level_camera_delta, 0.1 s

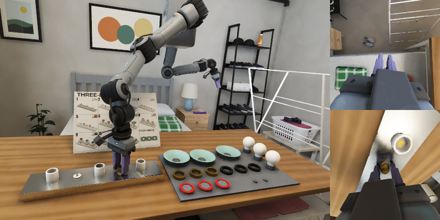R -135 397 620, 0 100 0, 83 0 -56, 32. L 471 176 1588, 46 87 17, 5 17 -98, 14. Base. Camera 446, 2 26 97, 100 -8 0

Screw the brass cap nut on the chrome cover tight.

R500500500500500500493 B500500500
